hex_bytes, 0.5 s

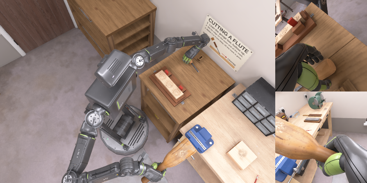R 110 1106 81, 56 70 44, 62 1 -79, 0, tips 15 44 121, 21 50 125, 5 42 120, -11 44 118, -27 50 108. L 389 1401 945, 7 100 4, 86 -8 50, 56, tips 15 -11 124, 21 -82 125, 4 -82 125, -12 -83 122, -27 -85 109. Base. Camera 2278, -2 91 42, 100 2 0

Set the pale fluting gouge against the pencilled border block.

800800800800800800FFF8008008008008008008008008008008008008008008008037FE83A800800800698800800800800800800800800800800800800800800800800800800
